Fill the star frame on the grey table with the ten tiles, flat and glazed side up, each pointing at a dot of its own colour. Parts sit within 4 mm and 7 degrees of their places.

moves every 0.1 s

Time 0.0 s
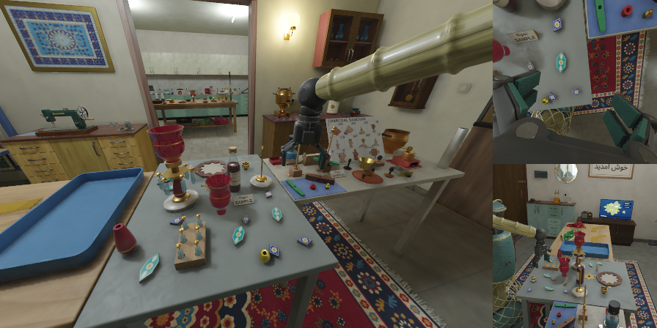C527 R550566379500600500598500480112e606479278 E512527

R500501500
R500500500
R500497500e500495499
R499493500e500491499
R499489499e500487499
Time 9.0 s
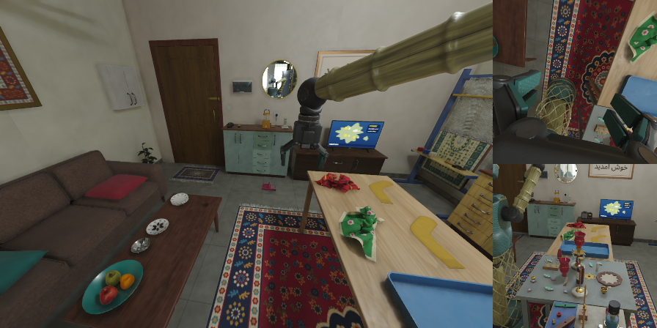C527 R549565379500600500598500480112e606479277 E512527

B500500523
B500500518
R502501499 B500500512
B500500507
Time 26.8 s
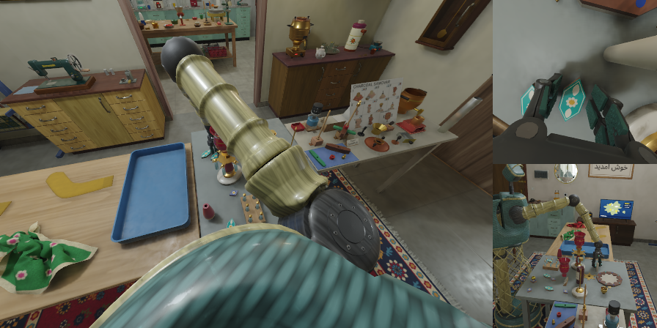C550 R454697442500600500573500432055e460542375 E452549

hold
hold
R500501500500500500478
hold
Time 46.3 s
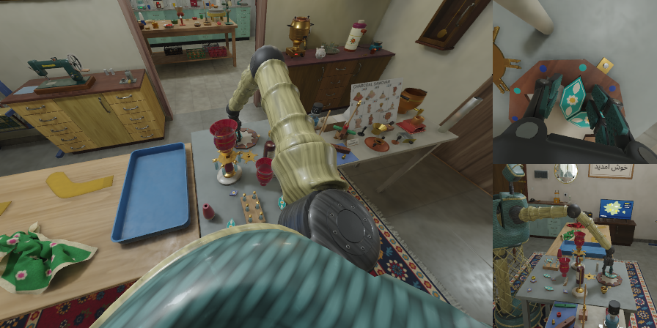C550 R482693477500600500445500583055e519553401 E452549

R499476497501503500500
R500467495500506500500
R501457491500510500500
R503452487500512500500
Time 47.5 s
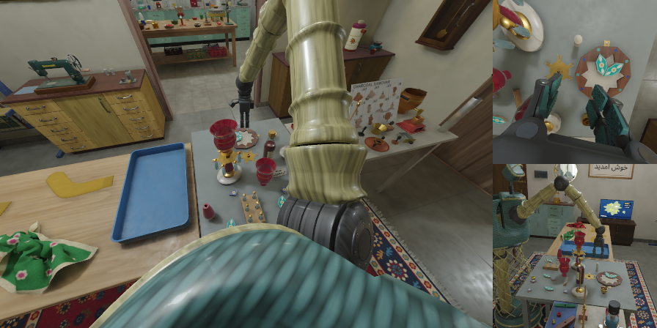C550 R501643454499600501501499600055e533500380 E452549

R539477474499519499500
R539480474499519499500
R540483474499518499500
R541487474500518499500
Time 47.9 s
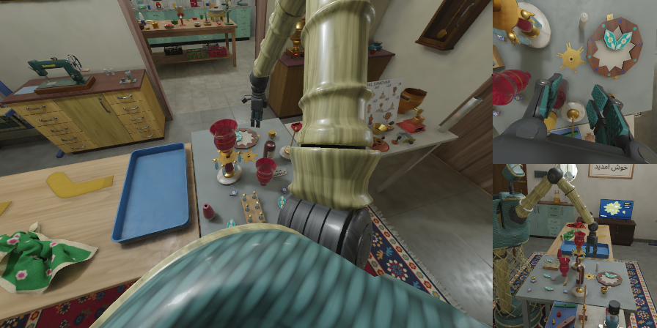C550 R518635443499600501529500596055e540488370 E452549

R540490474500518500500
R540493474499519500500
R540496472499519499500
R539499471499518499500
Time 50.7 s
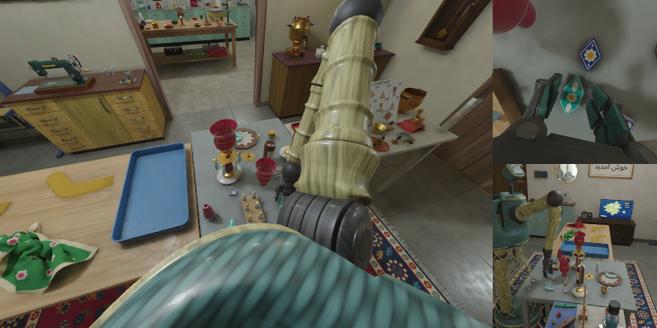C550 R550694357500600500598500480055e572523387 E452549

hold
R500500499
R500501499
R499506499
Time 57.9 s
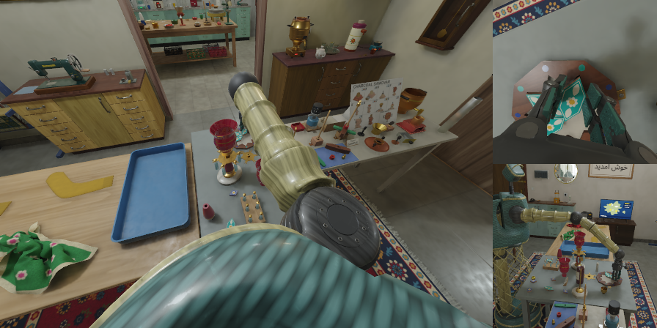C550 R500692501500600500594500466040e500572399 E452549

R500504499
R499504498
R499505498
R500505498
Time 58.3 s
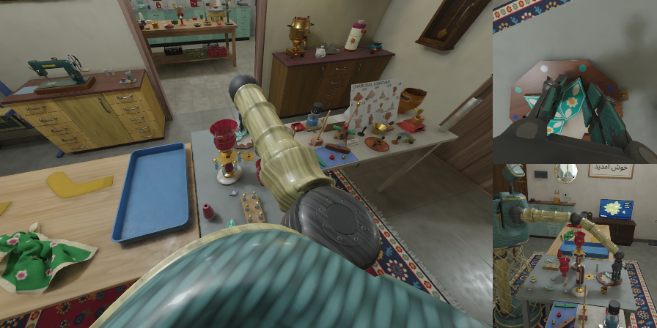C550 R500694501500600500594500466040e500573399 E452549

R500505499
R500505500
hold
R500501500
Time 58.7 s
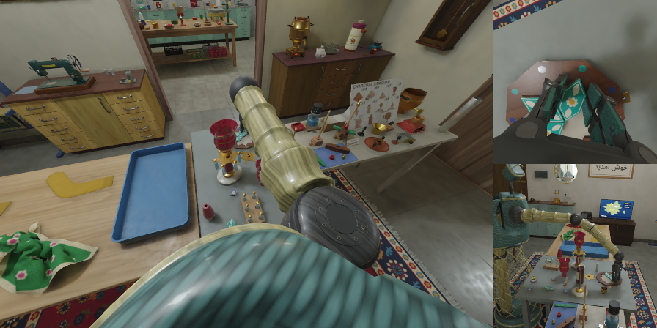C550 R500695501500600500594500466040e500575399 E452549

R499500499
hold
hold
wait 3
R500500500500501500515
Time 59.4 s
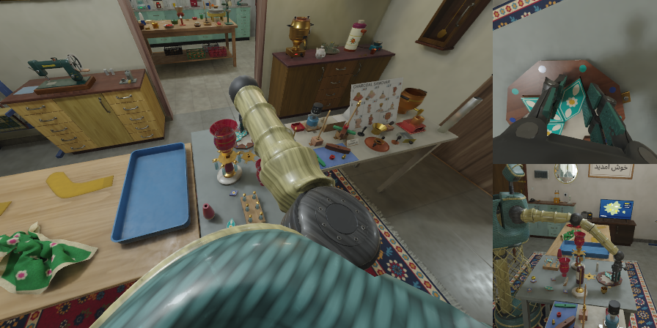C550 R500695501500600500594500466040e500575399 E452549

hold
hold
hold
hold
hold
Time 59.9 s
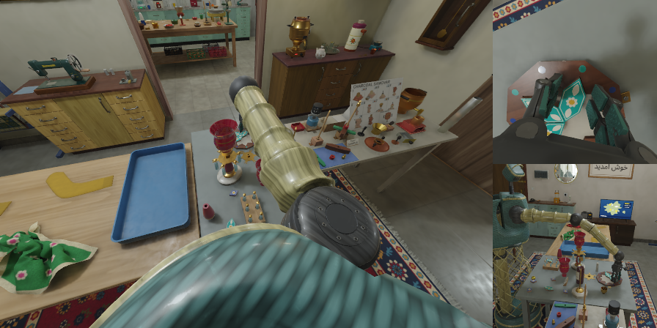C550 R500695501500600500594500465055e500575399 E452549

R500493499501500500492
R500485498
R503475494500500500500
R507468489500501500500
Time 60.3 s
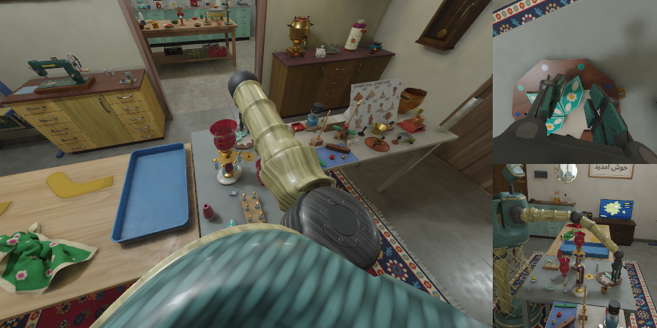C550 R501689500500600500594500465047e500568399 E452549

R514463482
R521461475499502500500
R527463470499503500500
R530466468
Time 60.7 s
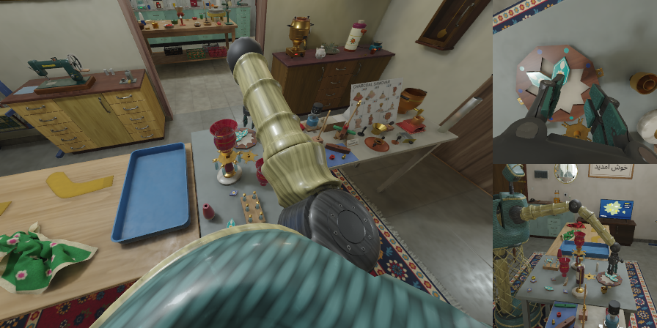C550 R509673491499600501593501462047e502543396 E452549

R532469467499502499500
R533471466499503499500e510451484
R534473465499503500500e512455484
R535475465499503500500
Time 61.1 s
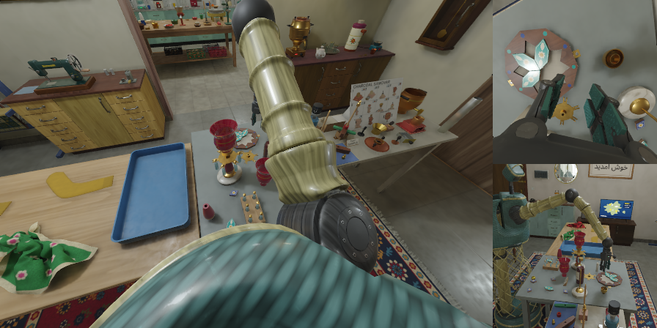C550 R523661476499600501591501459047e508522389 E452549

R536477464499503499500
R537478463499503499500
R536480462499503500500
R537482461500504500500
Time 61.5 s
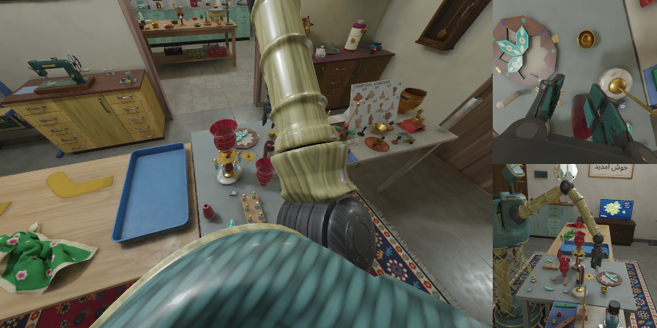C550 R539651461499600501589501455047e517506382 E452549

R536485459500504499500
R534488458499503499500
R532491457499503499500
R531495455499504500500
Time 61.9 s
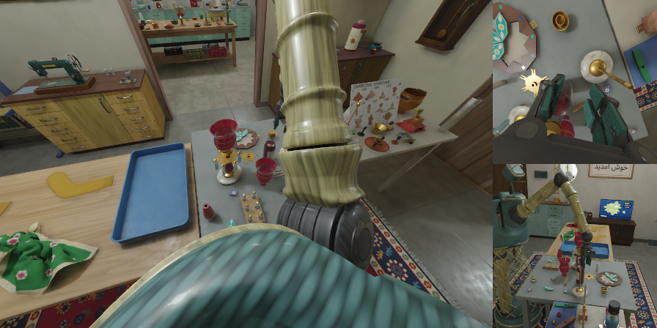C550 R554645443500600501587501451047e526494375 E452549

R529500452499504500500
R525504450499503499500
R520510450499503499500
R514515449499503499500
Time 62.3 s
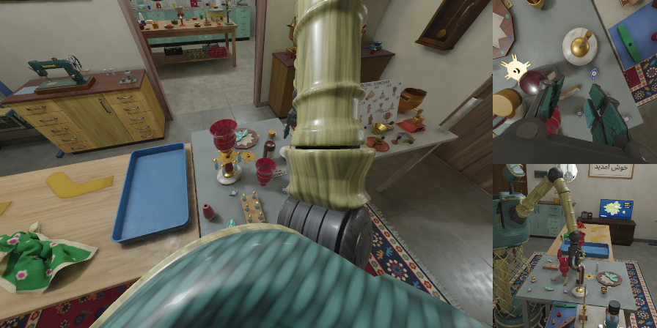C550 R565647422499600501584501446047e537486368 E452549

R509521450499503500500
R505525451500503500500
R500530453500503500500
R495533455499503500500
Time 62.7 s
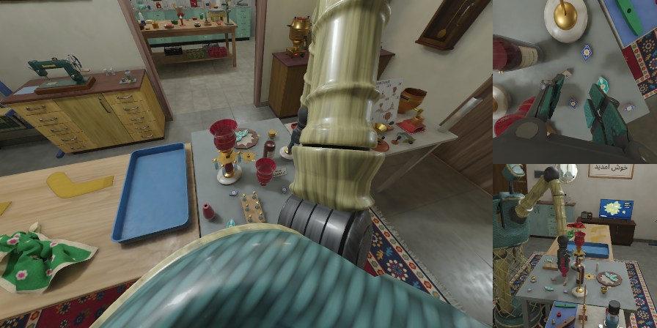C550 R567657401499600501582501442047e548487368 E452549

R490535458499503500500
R487537461500503499500
R485540464
R484541467500502500500
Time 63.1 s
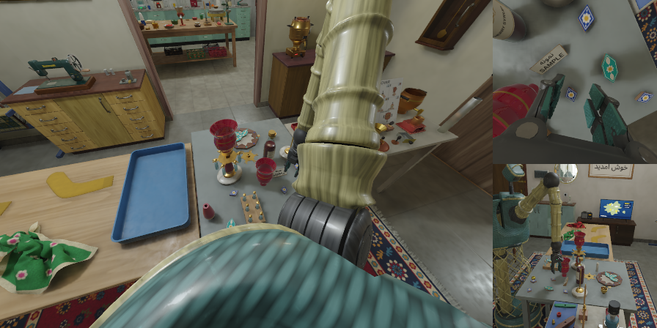C550 R562673384500600501579500439047e560497375 E452549

R485540472
R486537478500502501500
R489531485
R492524490500501500500
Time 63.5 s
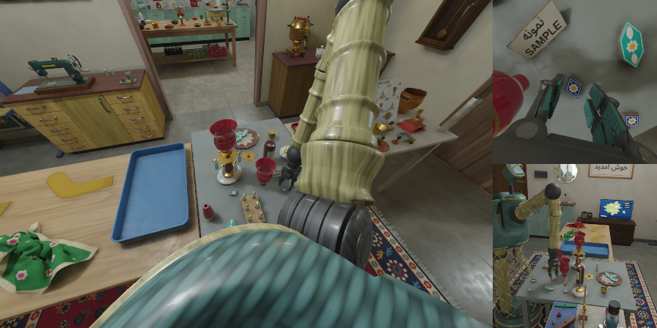C550 R556689374500600500578501437047e570514383 E452549

R496516496
R499509499
R500504499
hold
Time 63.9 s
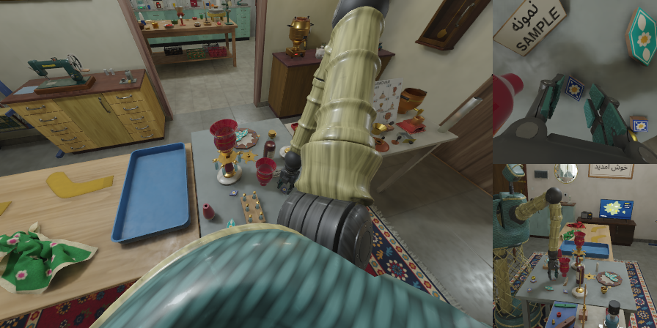C550 R555694373500600500578500437047e571519385 E452549

hold
hold
R499505500
R499510500e503505502
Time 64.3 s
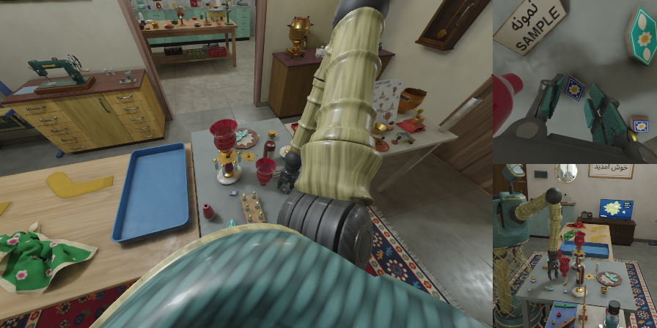C550 R555694373500600500578500437047e572520386 E452549

R500510500e504505501
R500507500e502502500
Re500498499
R499501499
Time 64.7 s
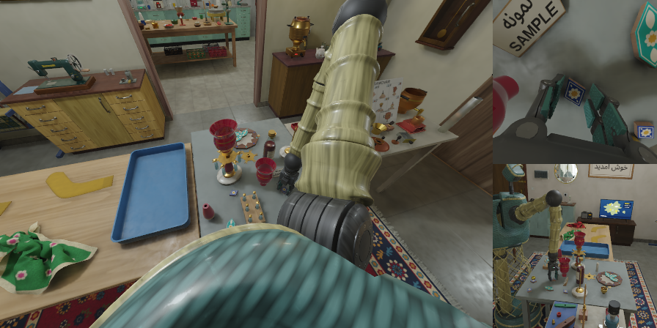C550 R555697373500600500578500437047e573523386 E452549

hold
hold
R499501500500500500478
hold
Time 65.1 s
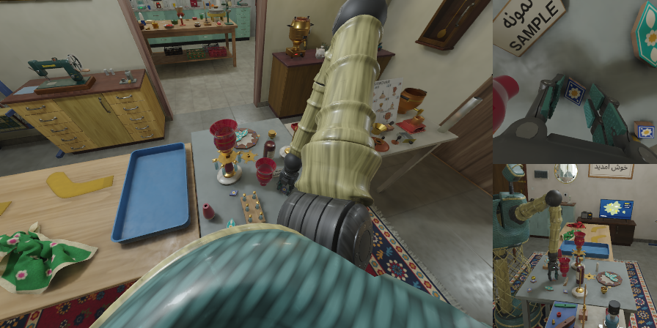C550 R555697373500600500578500437046e573523387 E452549

hold
hold
hold
hold
R500494499500499500490
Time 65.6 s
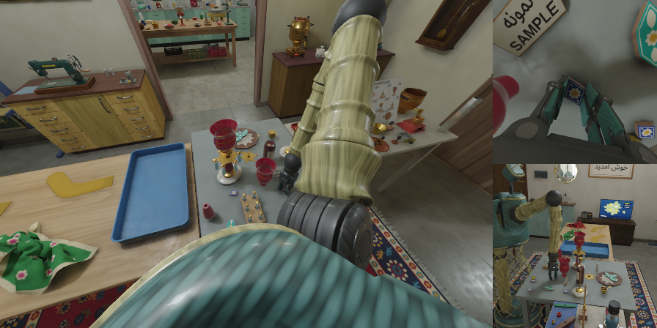C550 R555697373500600500578500437032e573523387 E452549

R500486499
R499476500500497500500
R499467500500495500500
R499457502500493500500
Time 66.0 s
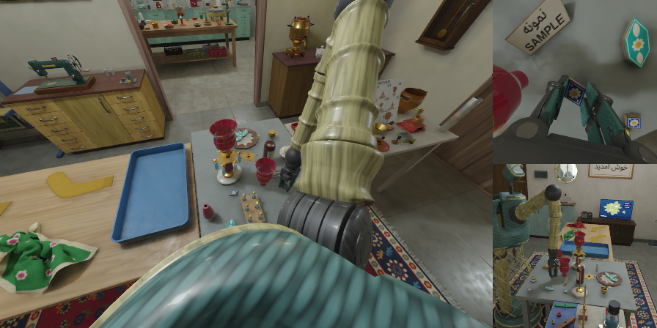C550 R555687373499600500580501441032e569512382 E452549

R500451504500491499500
R499448508499489499500
R498448511499488500500
R495449516500487500500
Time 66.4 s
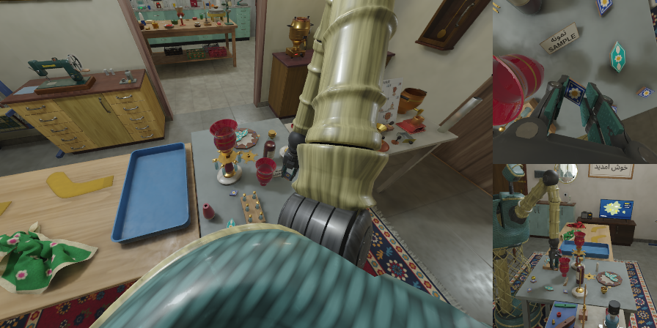C550 R555665377500600500589500454032e555488368 E452549

R492452520500487500500
R487459526499487500500
R480467531499487500500
R471478536500486500500
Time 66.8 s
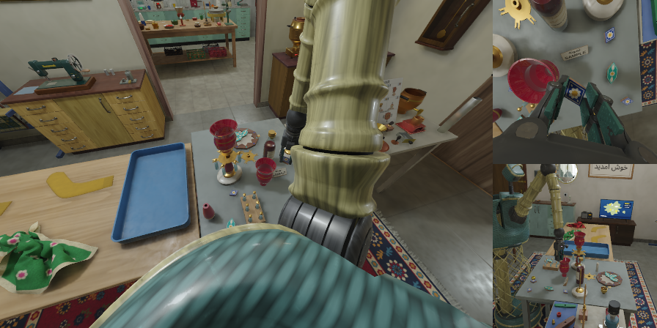C550 R550646388500600500596500472032e538475356 E452549

R466488538500485500500
R463497538500485500500
R461504537501485500500e471509508
R460509536501485501500
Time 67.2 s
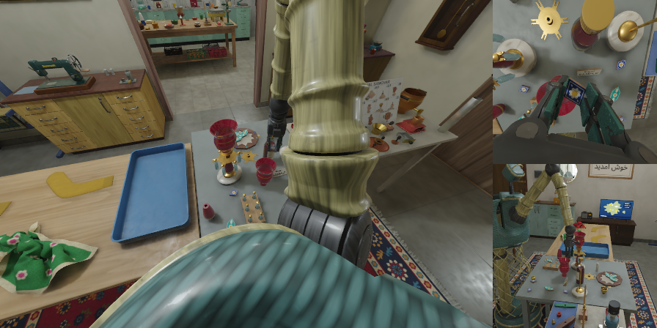C550 R534643404501600499600499494032e523477358 E452549

R460512536501484501500
R462516536501484501500
R463518536501484501500
R465520536501485501500
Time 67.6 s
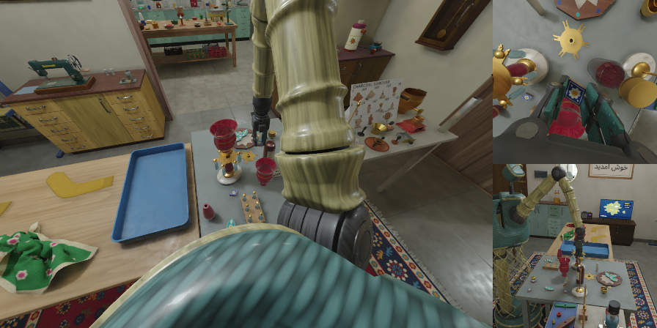C550 R517649420500600500598500518032e515486366 E452549

R466521537500485500500
R468523538500484500500
R469524539501484501500
R472525540501485501500
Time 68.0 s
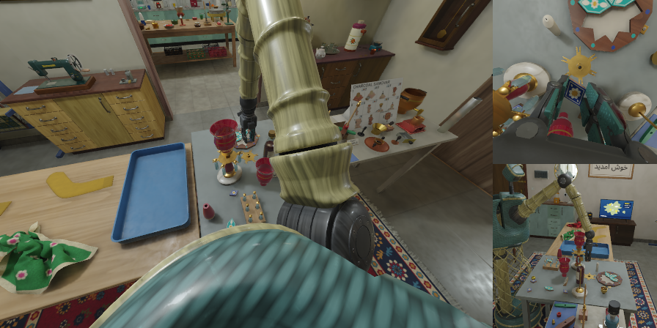C550 R503659436501600499591500541032e509499376 E452549

R475525540501486501500
R476525541501487501500
R477526542501487501500
R480526543501487501500
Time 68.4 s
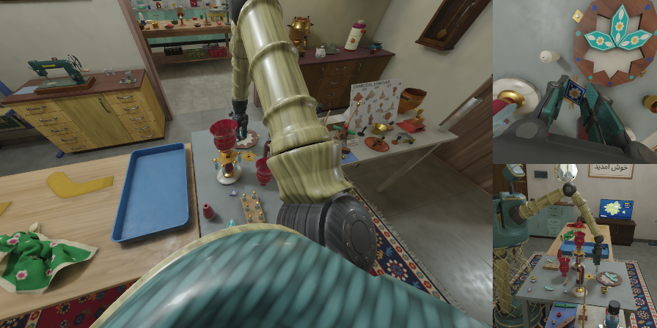C550 R492669454500600499581500559032e505516386 E452549

R481526544501487501500e495542519
R483526545501488500500e494544517
R483526544501490500500e496546516
R484523541502491501500
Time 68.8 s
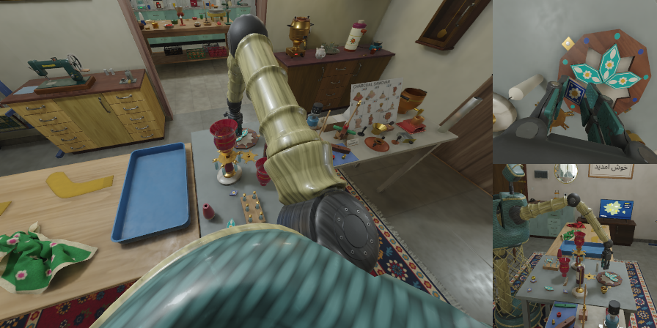C550 R484680474501600499569501572032e503537394 E452549

R486521537502492501500
R489517528501494501500
R491514519
R496510509501499500500
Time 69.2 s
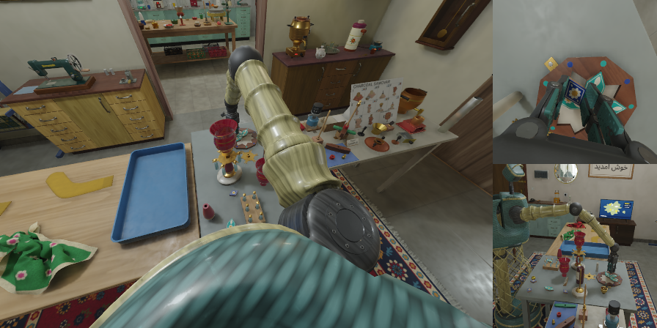C550 R478688486500600499562501578032e501554397 E452549

R499508502
hold
hold
hold
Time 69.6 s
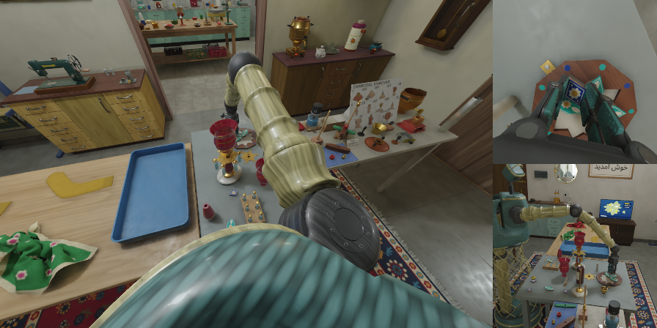C550 R478690487500600500562500578032e501556398 E452549

hold
R500501499
R500503499
R500504499
R500505499
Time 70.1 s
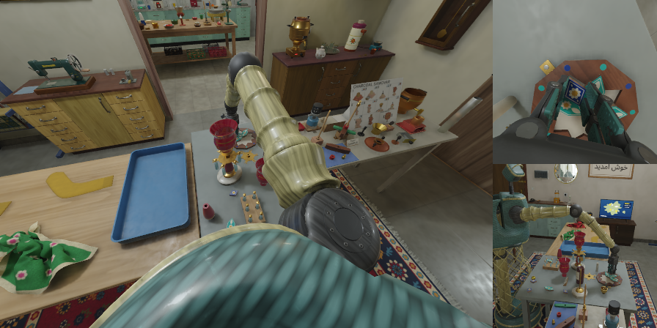C550 R478691487500600500562500578032e501557398 E452549

R500505499
R501505499
R501504499
R500504499
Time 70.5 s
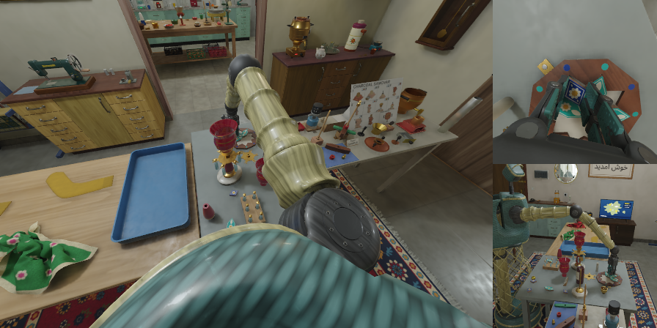C550 R479693487500600500562500578032e501558398 E452549

R499503500
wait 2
R500500499
hold
R500500499500500500522
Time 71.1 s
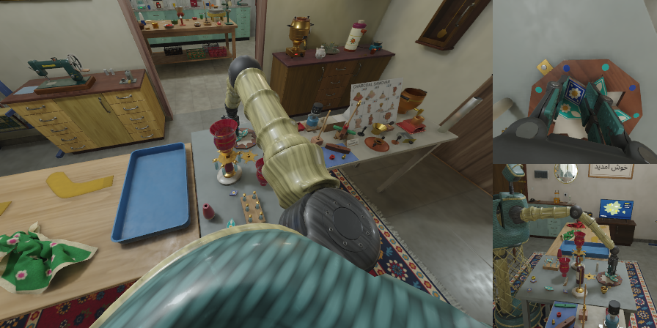C550 R479694487500600500562500578032e501559399 E452549

hold
hold
hold
hold
hold
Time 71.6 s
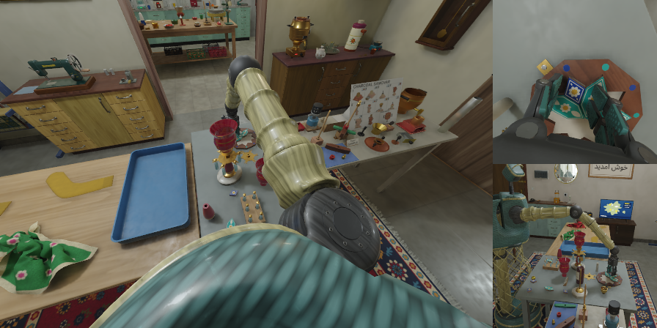C550 R479694487500600500562500578054e501559398 E452549

R504496497500501500492
R510492495500502500500
R517485490501503500500
R523479484500504500500
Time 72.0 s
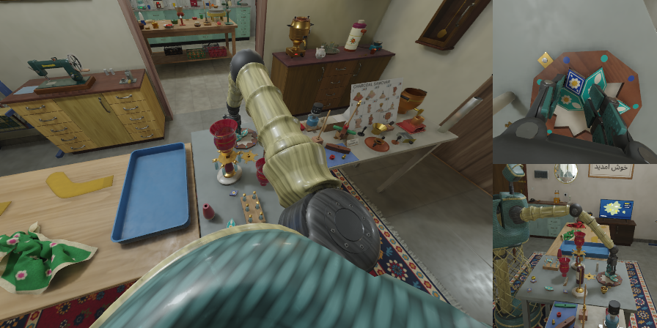C550 R483690484500600500564500577046e503553398 E452549

R525472478500506500500
R527467472500508500500
R524464468500509500500
R521464465499510499500
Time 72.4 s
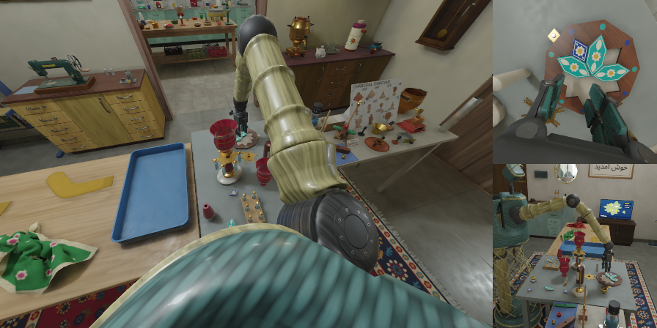C550 R494677474499600501572500569046e510531394 E452549

R517465462499510499500
R515467460499511499500
R514469457499512500500
R513472454499512500500
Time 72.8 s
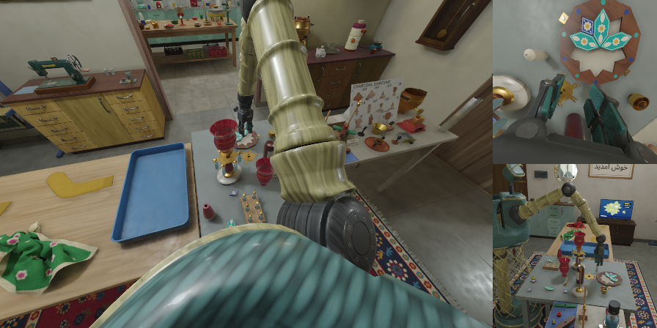C550 R501662457499600501583500556046e513510384 E452549

R512476452499512499500
R511479450499512499500e493461470
R510483449499512499500
R511486448499513500500
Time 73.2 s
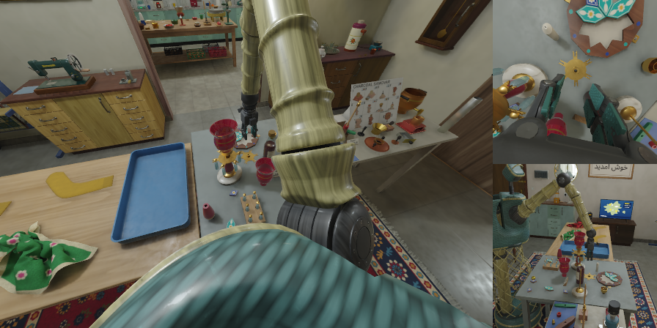C550 R506653436500600501591500541046e512494373 E452549

R511491447499513500500
R511494447499513499500
R509496446499513499500
R506498446499513500500
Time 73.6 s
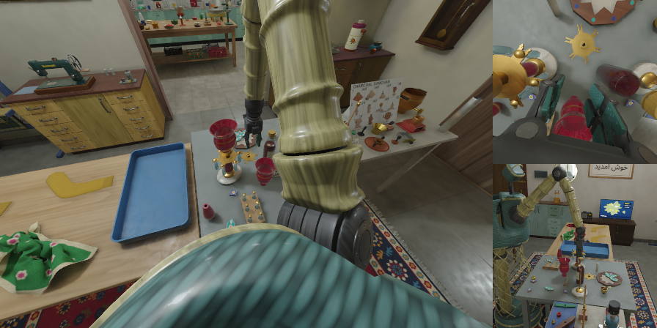C550 R511649413500600501598500522046e512484363 E452549

R503499445499513500500
R499499445499513500500
R491499448500513500500
R482500450500513500500
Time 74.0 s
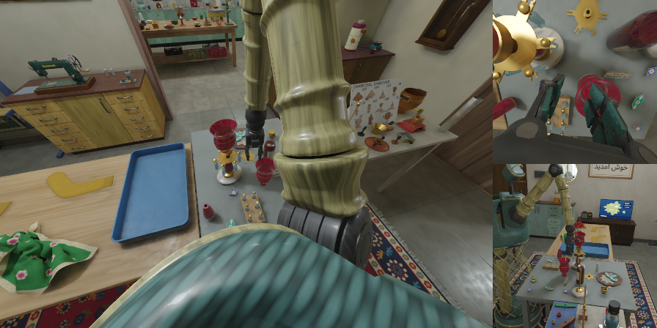C550 R510649389499600501600501502046e510477355 E452549

R473504454499512500500
R466509459499511500500
R464518468499511500500
R465526476499510500500
